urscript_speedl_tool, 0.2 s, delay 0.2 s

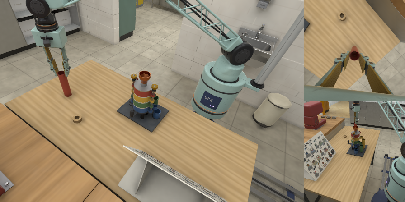R -436 601 789, 0 100 0, -100 0 -5, 41. Base. Camera 774, 8 70 71, 99 -11 0

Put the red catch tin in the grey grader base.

speedl(in_tool([0.000, -0.015, -0.051, 0.00, 0.00, 0.00]), a=5)
rq_move(209)
set_base([0.000, 0.000, 0.00])
